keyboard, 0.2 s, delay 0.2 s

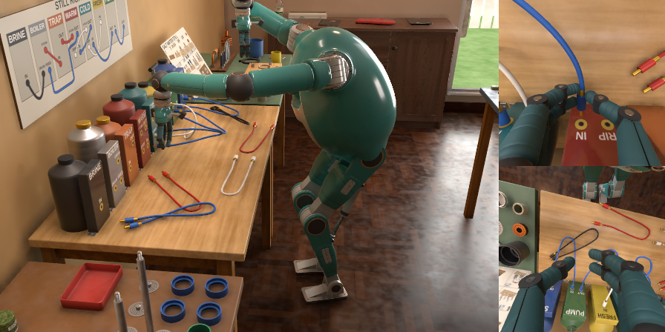R -33 521 2048, 0 100 -1, 12 -1 -99, 20, tips 0 -19 146, 12 18 147, -12 18 147. L -323 752 1669, -6 100 0, -15 -1 -99, 7, tips 0 13 145, 12 -10 146, -12 -13 146. Base. Camera 821, -1 45 89, 100 2 0

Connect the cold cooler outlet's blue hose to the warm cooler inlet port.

R> x1 L> a7 r1 j1 x7
